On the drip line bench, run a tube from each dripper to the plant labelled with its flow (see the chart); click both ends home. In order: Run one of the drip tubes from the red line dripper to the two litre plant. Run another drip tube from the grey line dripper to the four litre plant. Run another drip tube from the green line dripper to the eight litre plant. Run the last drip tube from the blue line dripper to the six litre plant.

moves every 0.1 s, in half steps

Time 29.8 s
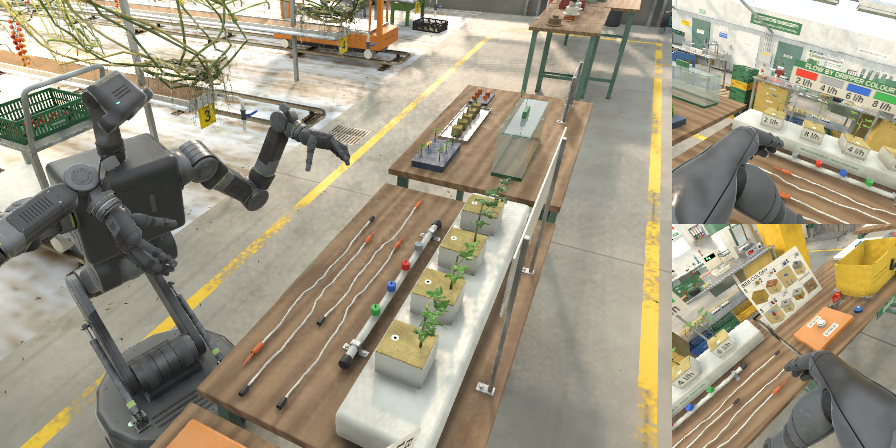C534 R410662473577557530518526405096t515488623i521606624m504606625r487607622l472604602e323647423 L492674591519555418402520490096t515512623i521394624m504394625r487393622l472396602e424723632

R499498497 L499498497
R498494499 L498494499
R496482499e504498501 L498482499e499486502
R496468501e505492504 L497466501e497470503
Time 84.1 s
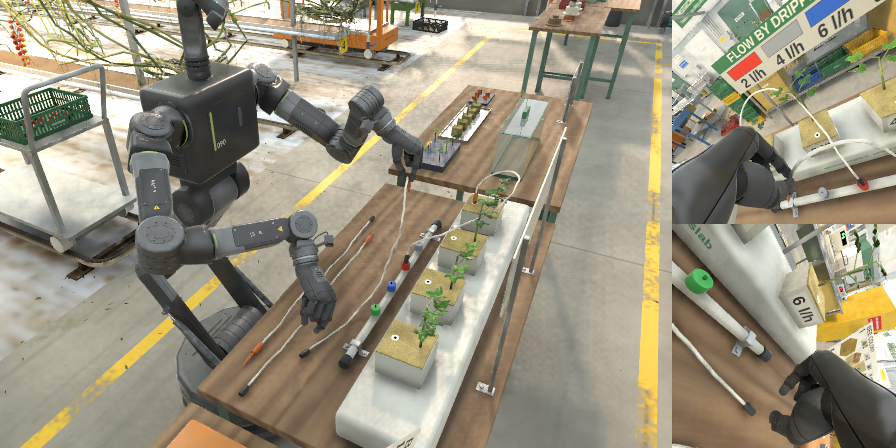C534 R485709458469589467573500432011t515529624i515566625m507544574r490540566l478539560e409653460 L547662547507599492403509524000t515461625i516444626m507456568r490459560l478460555e506669614

hold
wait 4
R501496504
hold
hold
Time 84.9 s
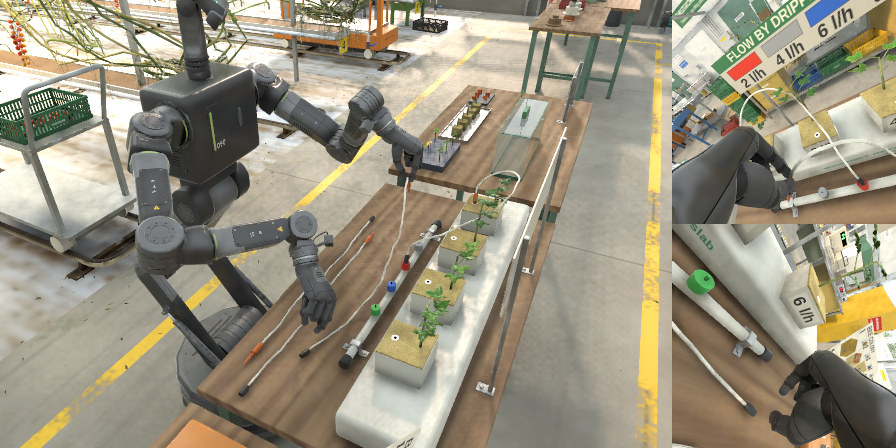C534 R485709459469589467573500432011t515529624i515566625m507544574r490540566l478539560e409653461 L547662547507599492403509524000t515461625i516444626m507456568r490459560l478460555e506669614

hold
R497508501494500506500t500501500i500499500
R497520501487500512500t501510498i501490498m500499498r500501498l501500499
R499536502478500520500t501503499i501497499m500499500r500501500l501500500
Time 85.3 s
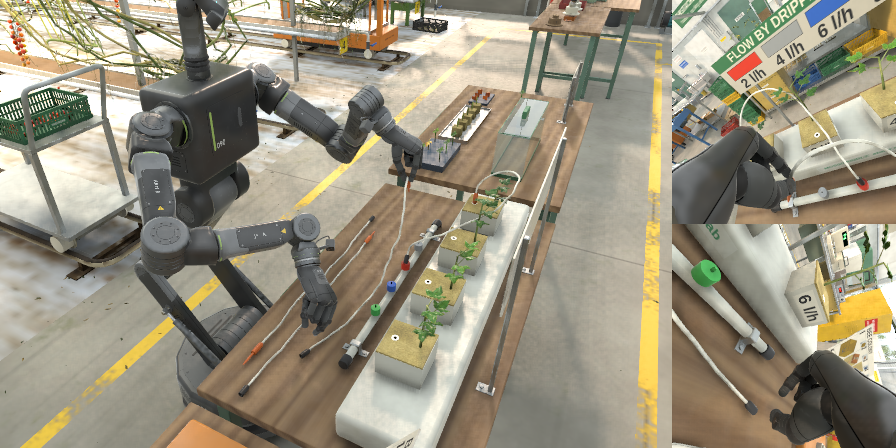C534 R485711458465586462573500432004t515533623i516561625m507544573r490540565l479539559e411654462 L547662547507599492403509524000t515461625i516444626m507456568r490459560l478460555e506669614

R499546502472500526500t501512496i502488496m500500498r500500498l500500498e553520529
R499552502468500529500t499495501i499506501m499500501r500500501l500500501
R498550499469500527500i499506502
R497546501478500520500t499492503
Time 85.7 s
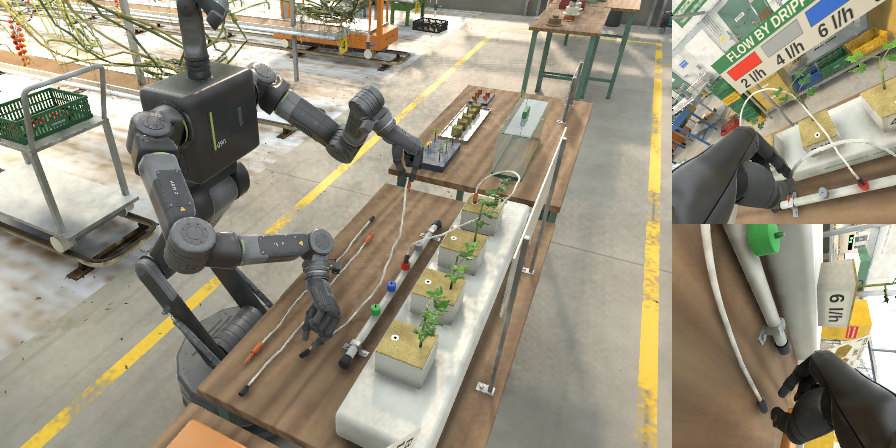C534 R484721457450568447573500432007t515531624i515564625m506544574r490540566l479539560e421659468 L547662547507599492403509524000t515461625i516444626m507456568r490459560l478460555e506669614

R497540501485500512500m500500501
R497530501494500506500
R497522501
R500510500
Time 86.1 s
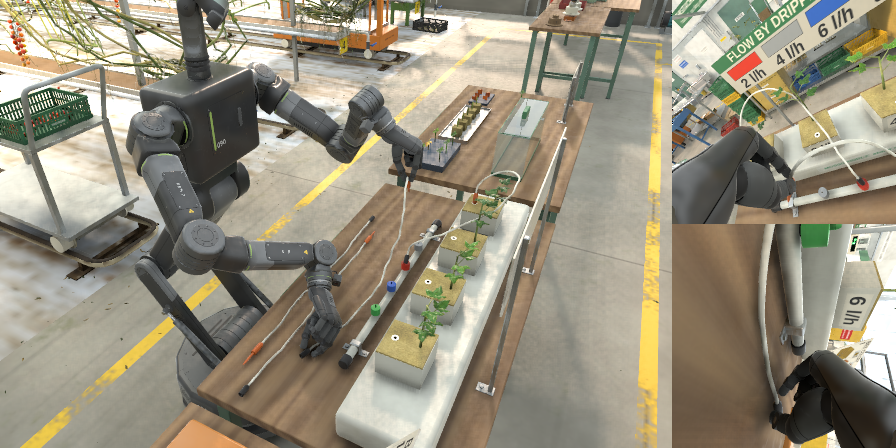C534 R484727457447564444573501432010t514529625i515565626m506544574r490541566l479539560e425663472 L547662547507599492403509524000t515461625i516444626m507456568r490459560l478460555e506669614

R499504502
hold
hold
R499500502t500504500i500498500
Rt501507500i501495500
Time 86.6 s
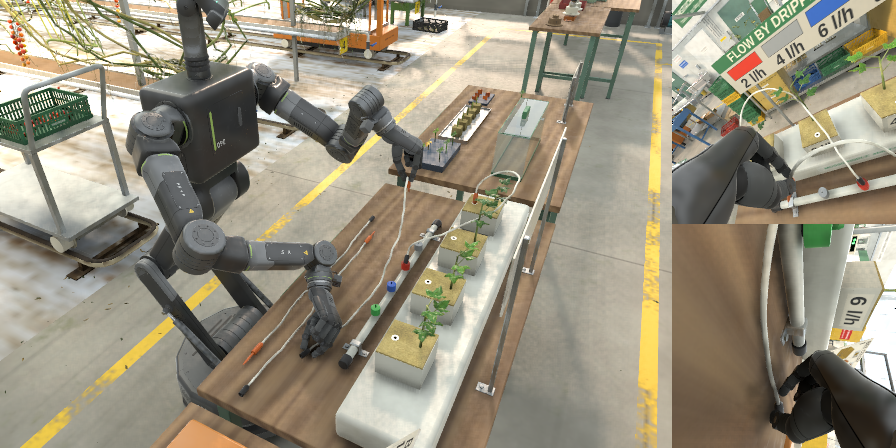C534 R484727457447564444573500432008t514531625i515564626m506544574r490541566l479539560e425663472 L547662547507599492403509524000t515461625i516444626m507456568r490459560l478460555e506669614

hold
Rt501506500i501494500
Rt500506500i501492500
Ri501492499
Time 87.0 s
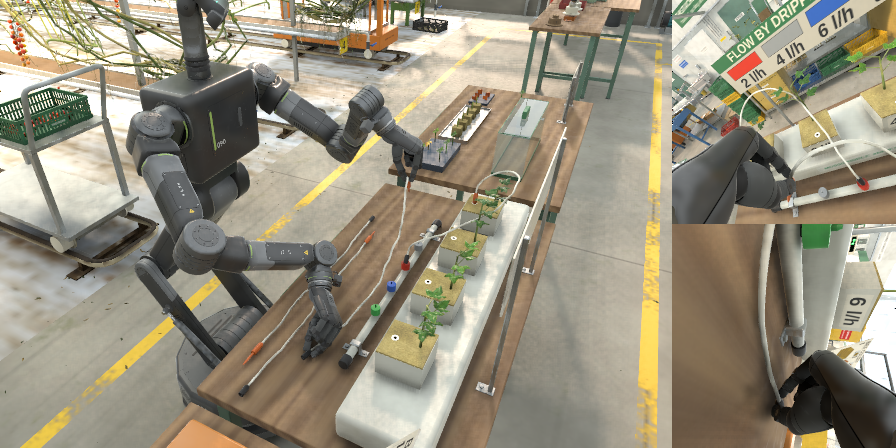C534 R484727457448564444573500432000t515538625i515562627m506544574r490541566l479539560e425663472 L547662547507599492403509524000t515461625i516444626m507456568r490459560l478460555e506669614

Rt500506500i501490499
Rt501507497i502489496m500500499l500500499
Rt502517493i504479492m500500497r500500497l500500498
Rt504525488i506472487l501500497
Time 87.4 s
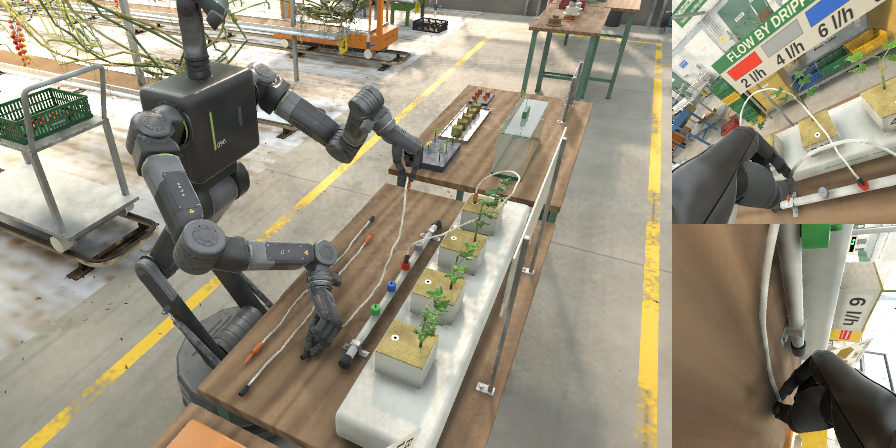C534 R484727457448564443573500432000t515541624i516558626m506544573r490541565l479539559e425663472 L547662547507599492403509524000t515461625i516444626m507456568r490459560l478460555e506669614

Rt502521492i504476491m500500497r500500497
Rt501514495i503482494m500500497r500500497l501501497
Rt501508498i502488497m500500497
Rr500501498l500501499
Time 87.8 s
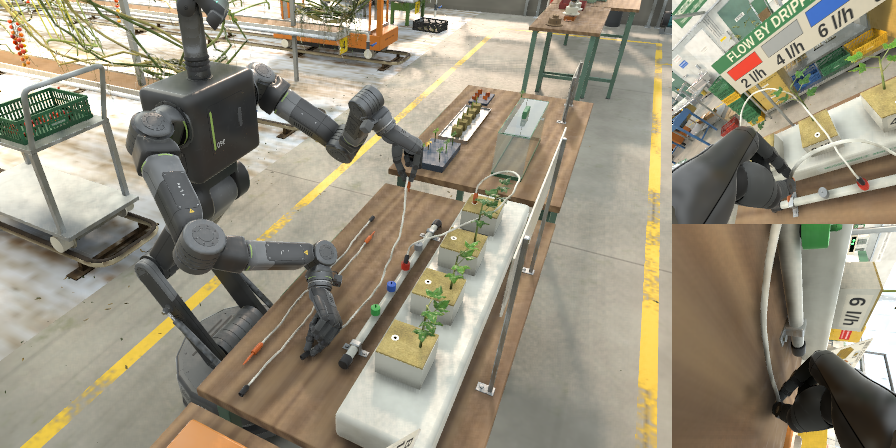C534 R484727457448564443573500432000t515540625i516557627m506544569r490541561l479540555e425663472 L547662547507599492403509524000t515461625i516444626m507456568r490459560l478460555e506669614

hold
Rm500500501r500500501
R497498503
R497494503
R499482504
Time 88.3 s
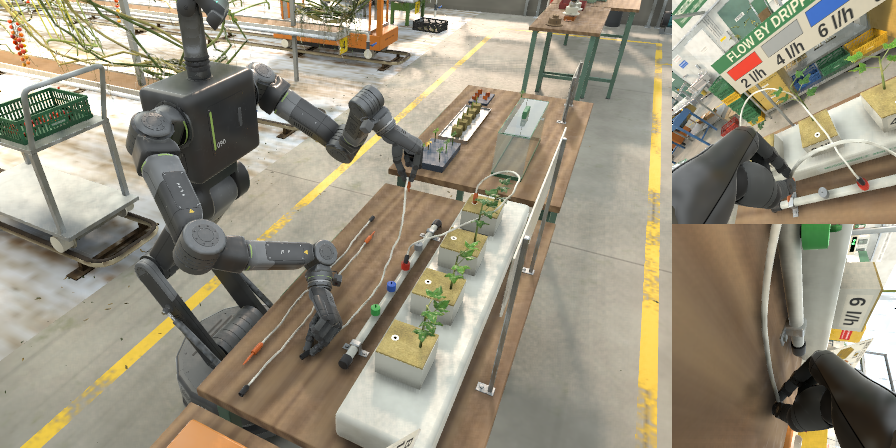C534 R484727457447564444573500432000t515539625i516557627m506544570r490541562l479540556e425663472 L547662547507599492403509524000t515461625i516444626m507456568r490459560l478460555e506669614

R501468504501502498500t501510497l500499501 Le506494506
R502450507502502494500 L496496499497500501500
R500436506508502490500m500500499r499500499l500500499e487468476 L495498496495498502500e507492509
R498418506513504481500e476458466 L491498488490498503500e503496503
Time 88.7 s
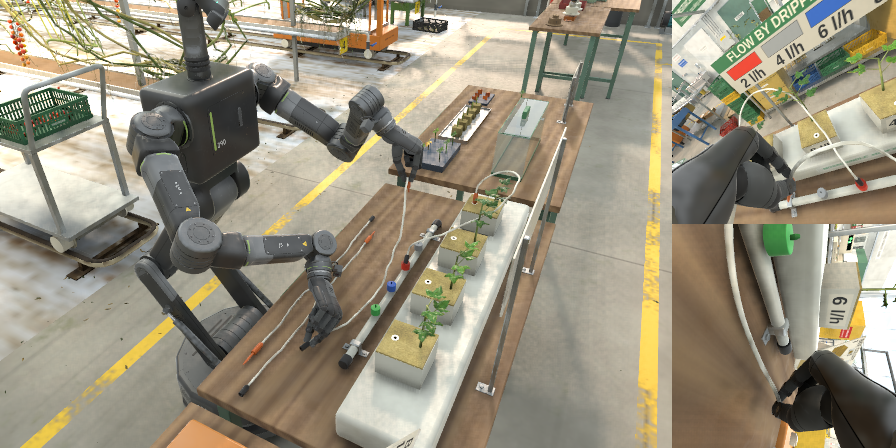C534 R484719458449567446573499431000t515539625i516557627m506544570r490541562l479540556e423660469 L547662546506599491403508523000t515461625i516444626m507456568r490459560l478460555e507668615

R495404502518506474500m500500498r500501499 L488498485489496502500
R495396502521508471500r500501499 L487498478484496503500e496506494
R496394501524508468500 L486496474483496505500e499500497
R499394502525508466500 L486496467483496505500e504492499
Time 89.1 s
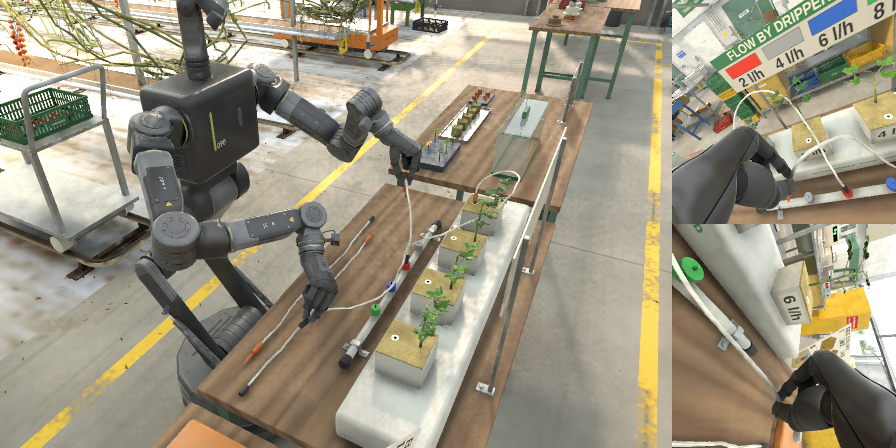C534 R484700459462582458569495428000t515539625i516557627m506544568r490541560l478540555e415651462 L544662541504598482402508520000t515461625i516444626m507456568r490459560l478460555e507668614

R506400502525508466500 L490494462483496505500e507486498
R512406502525510466500 L490494456483496505500e509482493
R519410500524510468500 L493492449483496505500e508480488
R522410499525508466500 L492494444483496505500e509476486
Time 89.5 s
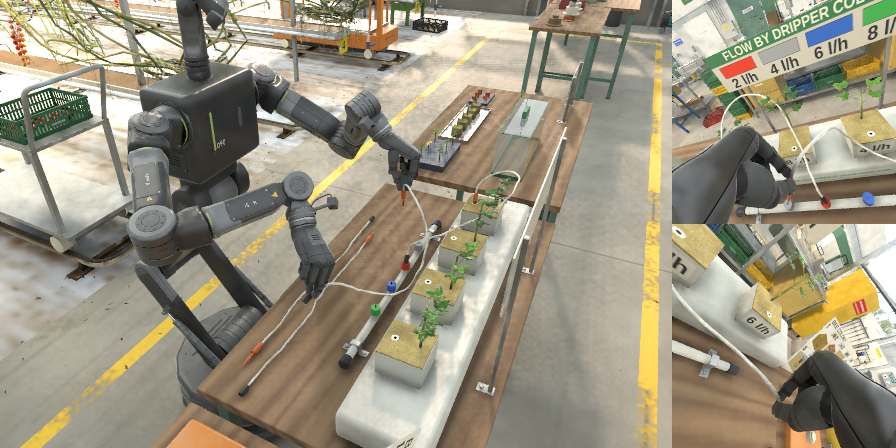C534 R487682460480595475563493423000t515539625i516557627m506544568r490541560l478540555e409645458 L542661532502596471402507516000t515461625i516444626m507456568r490459560l478460555e508665613

R523412500525508466500 L495492443482496504500e511470487
R523418500523508466500 L495492443482496504500e513466488
R525424500523508466500 L497492442482496504500e505474479
R531440496525508466500 L502492441483496505500
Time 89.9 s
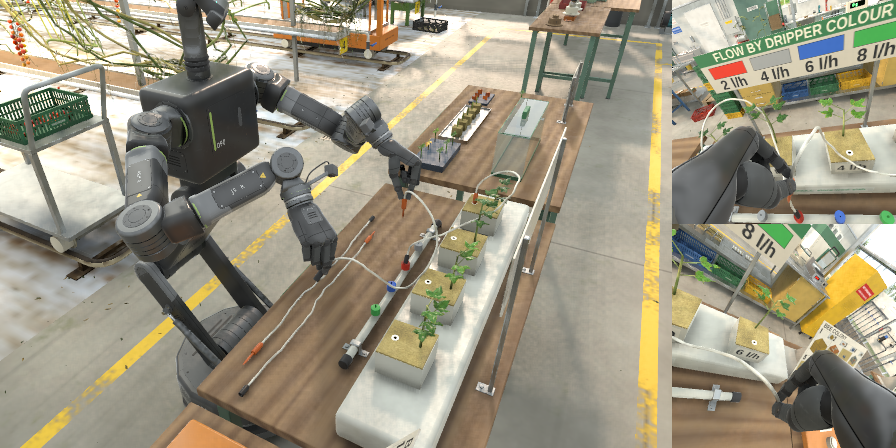C534 R493666460502600492557492418000t515539625i516557627m506544568r490541560l478540555e406641456 L542660519500592461401505513000t515461625i516444626m507456568r490459560l478460555e510659610

R537454492525508466500 L508494437483496505500
R544472490525508466500 L514496431483496505500
R547488487523508466500 L521498429482496502500
R552496486523508466500 L523498430482496502500
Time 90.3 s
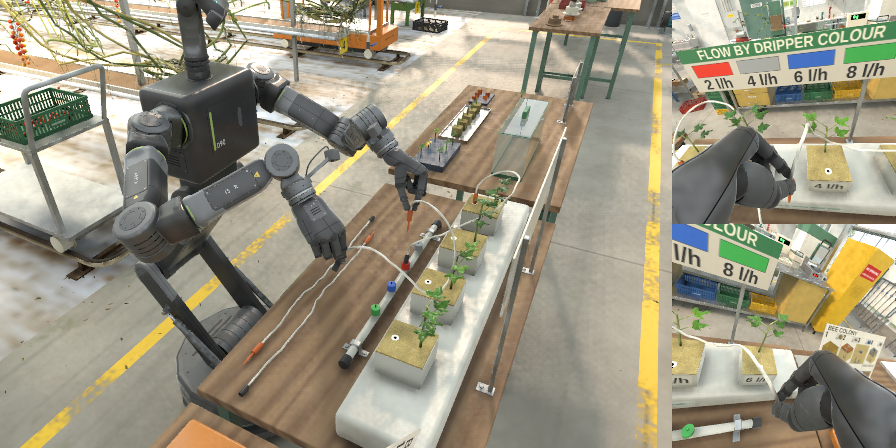C534 R502660458525597508551494414000t515539625i516557627m506544568r490541560l478540555e406643456 L544660505498587451401503510000t515461625i516444626m507456568r490459560l478460555e507657600

R554500485523508466500 L525498430482496504500m500500501r500500501
R552500486523508466500 L524502432483496505500e486472455
R547502487521508469500 L523508436484496503500l500500501e494462464
R543502488518506473500 L522518444487496502500m500500501r500500501e499460474
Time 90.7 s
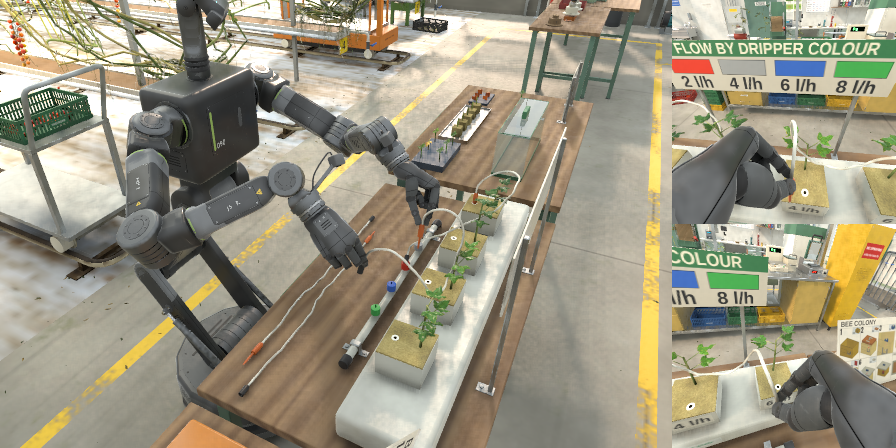C534 R513660455546586521545498411000t515539625i516557627m506544568r490541560l478540555e406647458 L549660490497581442400501507000t515461625i516444626m507456569r490459561l478460555e505652592

R539500491514506478500 L520528454489498502500e499466478
R531504492510504482500 L520538467491498501500e498476482
R523502495507502487500 L516540478494498500500e496484486
R516502497505502493500 L511534487496498501500e495488490
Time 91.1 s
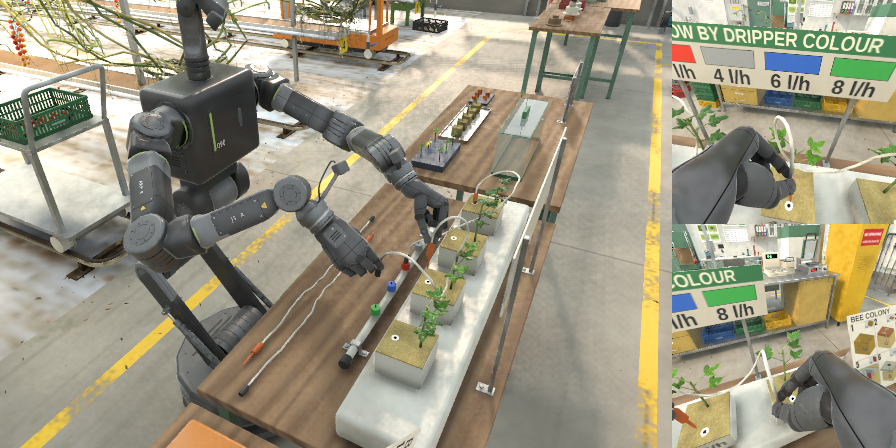C534 R521661453557578526542500409000t515539625i516556627m506544568r490541560l478540555e408651459 L553667482497578437400500506000t515461625i516444626m507456569r490459562l478460556e504646588

R511500500504502495500 L505526493e494492492
L503514497l501500500e495494490
Lm500500499e496498494
Lr500500499l501500499
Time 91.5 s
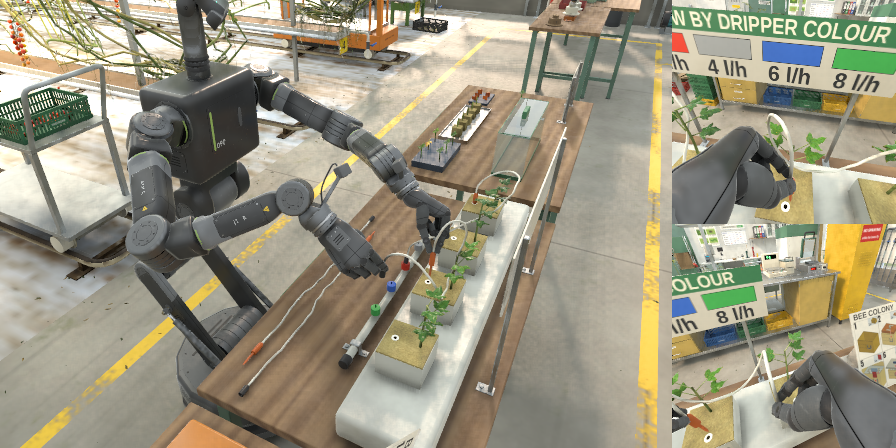C534 R522661453559576527542501409000t515539625i516556627m506544568r490541560l478540555e409651460 L554672480496577436400500505000t515461625i516444626m507456569r490459562l479460556e504646587

hold
Lm500500499
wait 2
L500498506
hold
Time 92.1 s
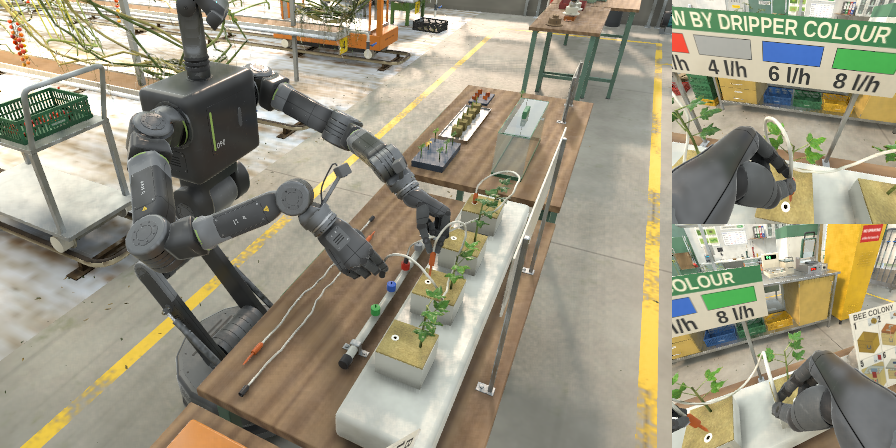C534 R522661453559576527542501409000t515539625i516556627m506544568r490541560l478540555e409651460 L554672481496577436400500505000t515461625i516445626m507456568r490459561l479460555e504646587

L500496506
hold
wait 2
L499502504
L500506506e504494508
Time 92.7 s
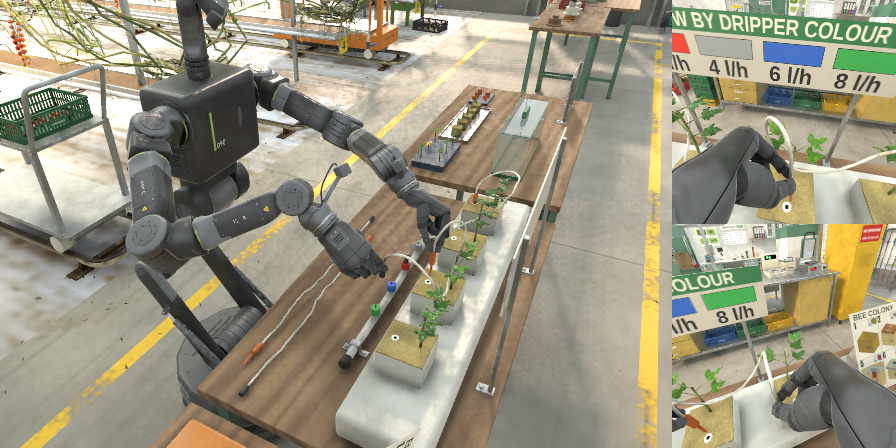C534 R522661453559576527542501409000t515539625i516556627m506544568r490541560l478540555e409651460 L554672481496577436400500505000t515461625i516445626m507456568r490459561l479460555e504646588

L500514511e507498509
L502516511e505500510
L499518508e501502509
L500514506e501498503
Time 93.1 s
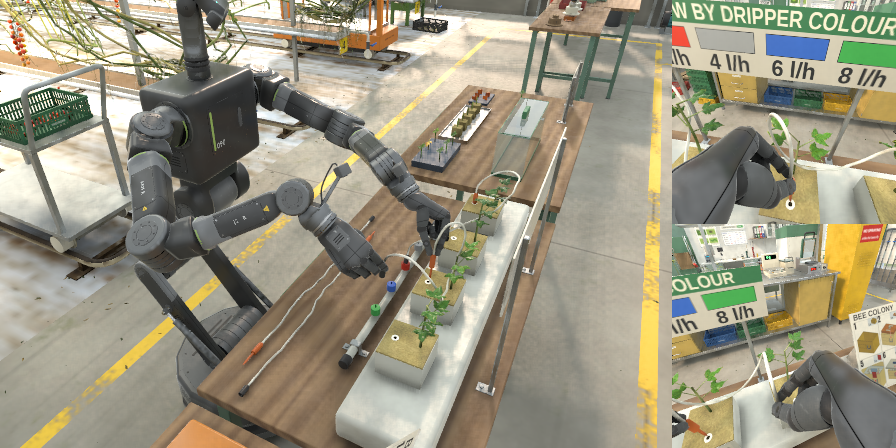C534 R522661453559576527542500409000t515539625i516556627m506544568r490541560l478540555e409651460 L555675482497577436400500505000t515461625i516445626m507456568r490459561l479460555e505646590

L499512504e501496498
L499510504e501496498
Le500496500
hold
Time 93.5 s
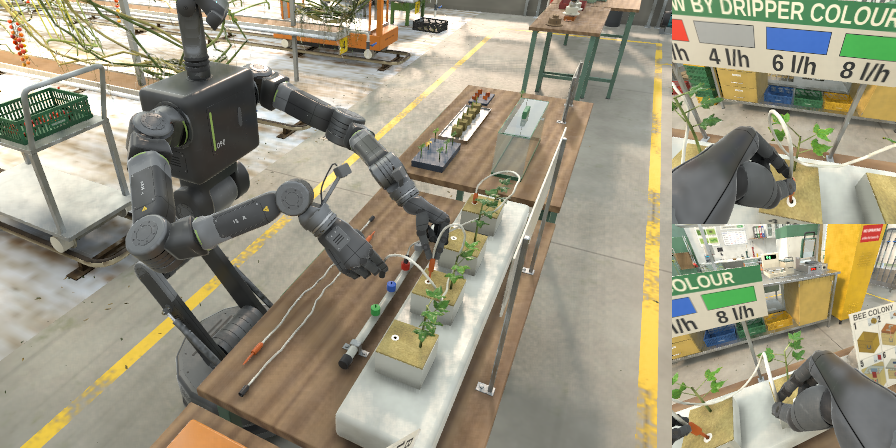C534 R522661452559576527542501409000t515539625i516556627m506544568r490541560l478540555e409651460 L555678482497577436400500505000t515461625i516445626m507456568r490459561l479460555e506645590

hold
hold
L497502501
L496506499e496496492
L494510498e498494495
